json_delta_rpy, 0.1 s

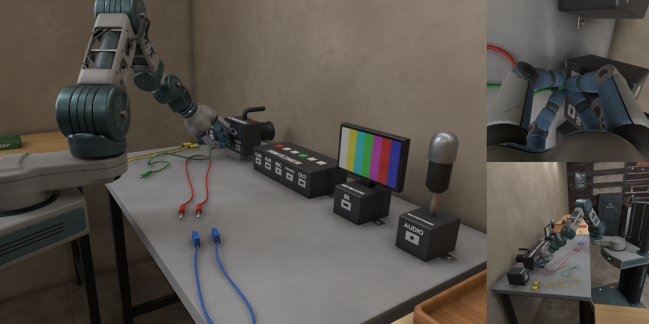R 719 12 57, 67 -22 -71, 26 -83 50, 8, tips 0 -18 154, 10 0 150, 0 9 150, -16 0 154. Base. Camera -238 -788 391, 76 57 -31, 60 -80 0

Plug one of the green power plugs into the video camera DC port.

{"arm": {"position": {"x": -0.2, "y": -1.4, "z": 0.8}, "grip": 0.00}}
